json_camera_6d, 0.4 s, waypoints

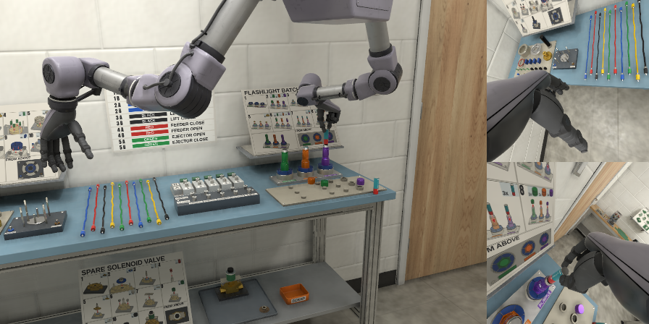R 351 -139 1652, 6 95 30, 85 -21 49, 5, tips 14 32 124, 22 60 126, 5 45 63, -12 43 56, -28 40 51. L -423 -4 1001, 35 94 7, 76 -24 -60, 96, tips 15 12 123, 26 -105 124, 5 -106 125, -16 -106 122, -40 -102 103. Base. Camera 1402, -3 -96 -28
{"right": {"position": [0.351, -0.139, 1.652], "rotation": [-0.530, -0.226, 0.817, 0.846, -0.205, 0.492], "gripper": 0.005, "thumb": [0.014, 0.032, 0.124], "index": [0.022, 0.060, 0.126], "middle": [0.005, 0.045, 0.063], "ring": [-0.012, 0.043, 0.056], "little": [-0.028, 0.040, 0.051]}, "left": {"position": [-0.423, -0.004, 1.001], "rotation": [0.544, -0.265, 0.796, 0.764, -0.235, -0.601], "gripper": 0.096, "thumb": [0.015, 0.012, 0.123], "index": [0.026, -0.105, 0.124], "middle": [0.005, -0.106, 0.125], "ring": [-0.016, -0.106, 0.122], "little": [-0.040, -0.102, 0.103]}, "base": [0.000, 0.000, 0.000]}

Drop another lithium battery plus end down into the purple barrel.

{"right": {"position": [0.351, -0.132, 1.654], "rotation": [-0.530, -0.228, 0.817, 0.846, -0.210, 0.491], "gripper": 0.000, "thumb": [0.017, 0.042, 0.121], "index": [0.021, 0.050, 0.122], "middle": [0.005, 0.045, 0.062], "ring": [-0.012, 0.043, 0.055], "little": [-0.028, 0.041, 0.051]}, "left": {"position": [-0.423, -0.004, 1.002], "rotation": [0.544, -0.266, 0.796, 0.764, -0.235, -0.601], "gripper": 0.096, "thumb": [0.015, 0.012, 0.123], "index": [0.026, -0.105, 0.124], "middle": [0.005, -0.106, 0.125], "ring": [-0.016, -0.106, 0.122], "little": [-0.040, -0.102, 0.103]}, "base": [0.000, 0.000, 0.000]}
